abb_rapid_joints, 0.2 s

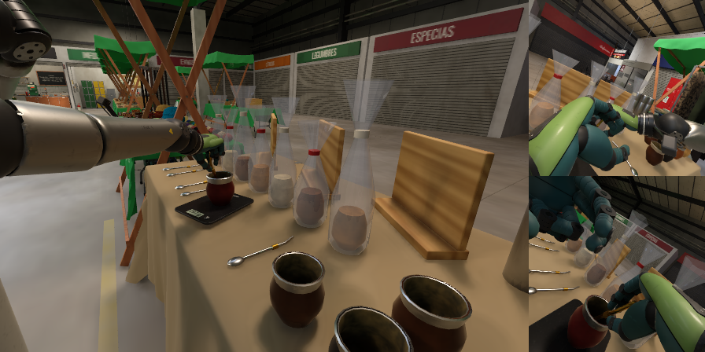R joints 61 -13 -94 68 44 -17 21, 415 386 166, 9 49 -87, 18 85 50, 9, tips 14 32 124, 23 55 125, 6 59 125, -10 43 56, -22 42 51. L joints -55 14 38 131 132 -32 -32, 294 338 250, 63 -72 -28, -77 -53 -35, 31, tips 15 -24 124, 24 -70 126, 6 -70 125, -10 -40 66, -22 -39 59. Camera 642 -323 371, -9 95 -31, 100 10 1
T_ROB_R: MoveAbsJ [61.1,-13.5,-93.7,68.4,44.0,-17.0,21.0], vmax, fine, tool0;
T_ROB_R: g_MoveTo 9.4;
T_ROB_R: Set_thumb [14.5,32.4,124.4];
T_ROB_R: Set_index [23.5,54.8,124.9];
T_ROB_R: Set_middle [6.1,58.9,125.1];
T_ROB_R: Set_ring [-10.3,42.6,56.0];
T_ROB_R: Set_little [-22.1,42.0,50.8];
T_ROB_L: MoveAbsJ [-55.1,13.8,38.2,131.1,131.6,-32.3,-31.6], vmax, fine, tool0;
T_ROB_L: g_MoveTo 31.1;
T_ROB_L: Set_thumb [15.3,-23.8,124.3];
T_ROB_L: Set_index [24.0,-69.7,125.7];
T_ROB_L: Set_middle [6.4,-70.1,125.1];
T_ROB_L: Set_ring [-9.5,-39.8,65.8];
T_ROB_L: Set_little [-21.5,-39.3,59.3];

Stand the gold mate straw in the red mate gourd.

T_ROB_R: MoveAbsJ [61.5,-12.8,-93.1,69.9,43.7,-18.0,21.3], vmax, fine, tool0;
T_ROB_R: g_MoveTo 14.2;
T_ROB_R: Set_thumb [14.5,28.9,124.4];
T_ROB_R: Set_index [23.5,59.3,124.9];
T_ROB_R: Set_middle [6.1,63.0,125.1];
T_ROB_R: Set_ring [-10.7,42.1,55.8];
T_ROB_R: Set_little [-21.6,41.6,51.1];
T_ROB_L: g_MoveTo 31.0;
T_ROB_L: Set_thumb [15.4,-23.7,124.3];
T_ROB_L: Set_index [24.0,-69.9,125.8];
T_ROB_L: Set_middle [6.4,-69.8,125.1];
T_ROB_L: Set_ring [-9.6,-40.2,65.4];
T_ROB_L: Set_little [-21.4,-39.4,59.2];
